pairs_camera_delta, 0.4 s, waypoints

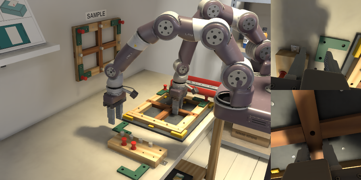R 204 98 1348, -2 91 41, 56 -33 76, 29. L -85 123 1174, -1 92 40, 56 -33 76, 41. Base. Camera 647, 2 -91 -40

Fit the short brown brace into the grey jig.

R: position x=-1 y=+1 z=+1 rotation rx=+0.2 ry=+0.0 rz=-0.1 grip=-28 | L: position x=+0 y=+0 z=+0
